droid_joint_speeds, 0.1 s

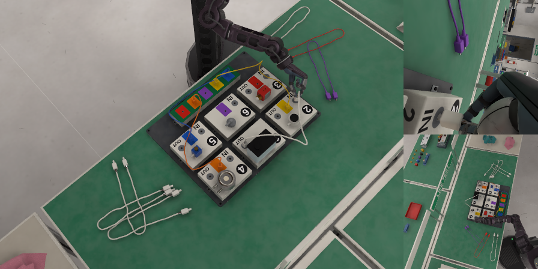R joints -32 39 34 101 12 -37 -24, 315 -591 77, 7 -79 -61, 100 9 -1, 0, tips 10 33 104, 13 49 106, 5 38 53, -8 35 48, -18 35 43. Torso joints 734. Base. Camera 142 -1471 1486, -11 43 -90, 99 13 -5

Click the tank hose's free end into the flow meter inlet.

[0.00, 0.00, 0.00, 0.00, 0.00, 0.00, 0.00, 1.00, -0.005, -0.028, 0.007, -0.006, 0.027, 0.003, 0.000, 0.000, 0.000, 0.000, 0.000, 0.000, 0.000, 0.000, 0.000, 0.000, 0.000, 0.000, 0.00]
